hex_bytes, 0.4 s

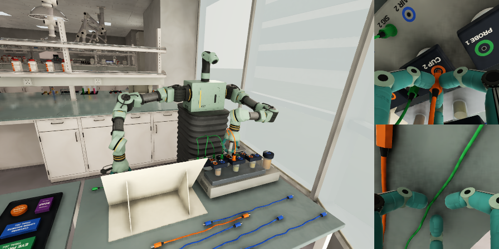R -335 648 841, 0 100 0, -30 -1 95, 26, tips 0 -21 133, 18 10 132, -18 10 132. L 269 517 981, -11 99 -5, 95 12 29, 8, tips 0 12 131, 9 -6 132, -11 -7 132. Base. Camera 658, 1 33 94, 100 -4 0

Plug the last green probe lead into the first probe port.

7FC804848800800800D1080080080080080080080080080080680883E800800800FFF800800800800800800800800800800800800
